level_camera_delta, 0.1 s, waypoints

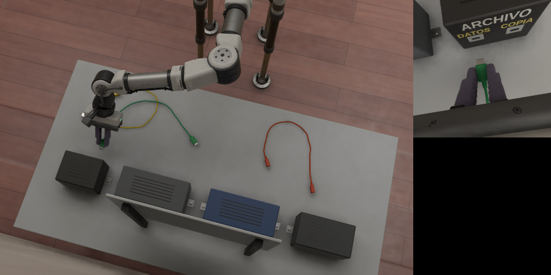R -349 1451 444, -17 81 -56, -97 -2 25, 16. Base. Camera 1509, -1 95 30, 100 1 0

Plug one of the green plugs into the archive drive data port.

R501499499500500500484 B500501500
